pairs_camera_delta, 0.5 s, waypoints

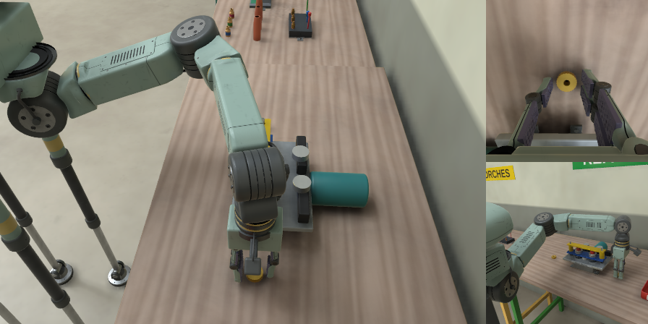R 21 190 711, 1 70 71, -100 -4 6, 43. Base. Camera 670, -1 -71 -71

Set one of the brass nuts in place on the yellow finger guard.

position x=+1 y=+7 z=+8 grip=-14 | base forward=+0 left=+0 turn_left=+0.0
